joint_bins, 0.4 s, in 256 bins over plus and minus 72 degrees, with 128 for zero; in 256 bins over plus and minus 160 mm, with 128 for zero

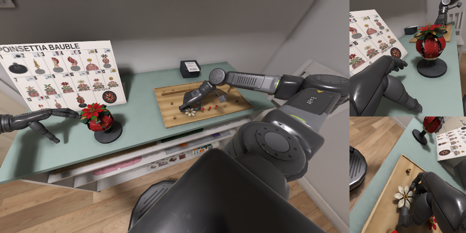R joints 92 102 -104 113 118 -52 -64, 320 -410 818, 0 0 -100, 49 87 0, 30, tips 16 16 107, 16 78 108, 6 44 74, -10 40 66, -22 39 60. L joints 67 21 -43 51 106 -86 -48, 562 84 861, -37 -39 -85, -31 91 -29, 96, tips 15 12 123, 21 -106 124, 4 -106 125, -13 -107 122, -28 -104 102. Torso joints 228. Base. Head -43 49. Camera 100 -55 1306, 40 -44 -80, -67 -74 7

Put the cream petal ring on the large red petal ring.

128 128 128 128 128 128 128 60 128 132 128 128 124 128 128 128 128 128 128 128 128 128 128 128 128 128 128 128 128 128 255 128 128 128 128 128 128 128 128 128 128 128 128 128 128 128 128 128 128 128 128 128
